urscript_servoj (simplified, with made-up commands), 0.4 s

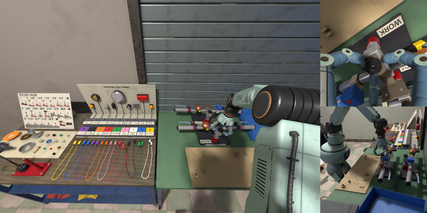R joints 23 35 86 4 52 -51, 507 -219 140, -1 0 -100, 90 44 0, 40, tips 0 -28 132, 24 14 133, -24 14 132. Torso joints 279. Base. Camera 58 207 740, 77 -2 -64, -3 -100 0
servoj([0.3987, 0.6187, 1.4946, 0.0644, 0.9120, -0.8884])
rq_move(184)
set_thumb([0.000, -0.028, 0.132])
set_index([0.024, 0.014, 0.133])
set_middle([-0.024, 0.014, 0.132])
set_torso([0.279])
set_base([0.000, 0.000, 0.0000])

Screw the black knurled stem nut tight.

servoj([0.3991, 0.6205, 1.4917, 0.0687, 0.9169, -1.7394])
set_base([0.000, 0.000, -0.0003])
